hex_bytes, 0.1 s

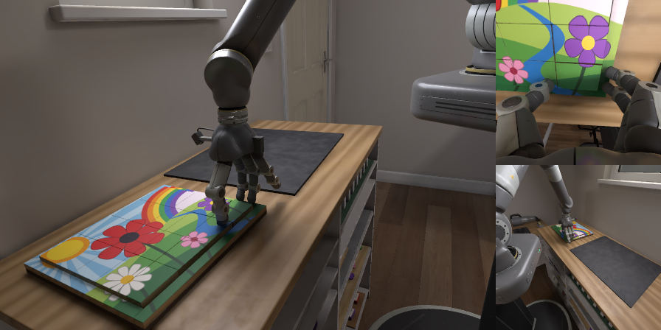R -48 338 647, -3 100 -5, 52 6 85, 90, tips 0 -57 176, 30 55 178, 0 55 178, -30 120 161. Base. Camera 385, -3 36 93, 100 8 0

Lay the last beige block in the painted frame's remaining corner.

80080080080080080066C80080080080081B7FF80081A800800800800800800800
